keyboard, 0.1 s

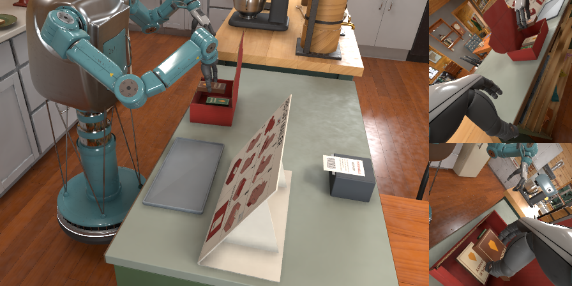R 11 612 1296, 14 99 -2, 15 0 99, 49, tips 15 13 124, 22 77 126, 4 78 125. L -37 597 1735, 0 100 0, -79 0 61, 75, tips 15 -2 124, 21 -92 126, 4 -92 125. Base. Camera 739, 2 56 83, 100 -4 0

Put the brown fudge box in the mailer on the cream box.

R> d3 f16 x15
